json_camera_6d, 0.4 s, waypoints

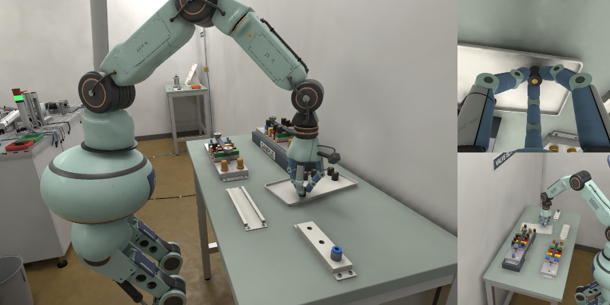R 204 97 741, 5 94 35, -100 6 -3, 14, tips 0 -14 146, 14 8 146, -13 7 146. Base. Camera 390, -4 -93 -35
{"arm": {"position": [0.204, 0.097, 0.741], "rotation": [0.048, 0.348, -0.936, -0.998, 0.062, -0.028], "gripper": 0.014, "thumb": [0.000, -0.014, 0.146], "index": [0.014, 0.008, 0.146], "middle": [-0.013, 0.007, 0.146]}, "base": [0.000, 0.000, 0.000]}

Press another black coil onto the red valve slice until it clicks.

{"arm": {"position": [0.190, 0.048, 0.743], "rotation": [0.055, 0.356, -0.933, -0.997, 0.064, -0.034], "gripper": 0.000, "thumb": [0.000, -0.002, 0.140], "index": [-0.001, 0.000, 0.138], "middle": [0.002, -0.002, 0.137]}, "base": [0.000, 0.000, 0.000]}
